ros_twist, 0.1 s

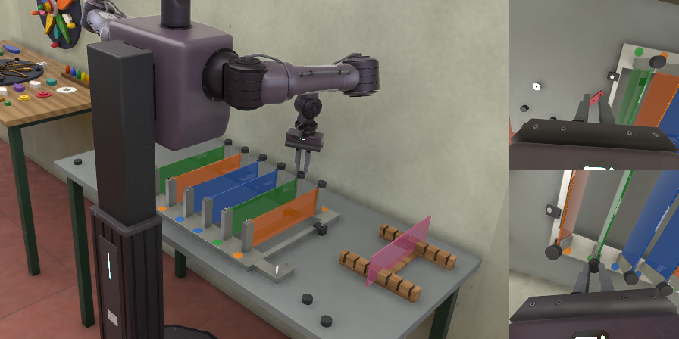R 473 -102 143, 0 -1 -100, -43 90 -1, 16. L 384 359 181, 0 0 -100, 9 -100 0, 16. Base. Camera -792 -1054 891, 67 61 -44, 69 -72 6

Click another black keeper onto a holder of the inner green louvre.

right_twist: {linear: {x: -0.046, y: -0.118, z: 0.091}, angular: {x: 0.00, y: 0.00, z: 0.00}}
right_gripper: {position: 0.016}
left_twist: {linear: {x: 0.000, y: 0.000, z: 0.000}, angular: {x: 0.00, y: 0.00, z: 0.00}}
left_gripper: {position: 0.016}
cmd_vel: {linear: {x: 0.000, y: 0.000}, angular: {z: 0.00}}
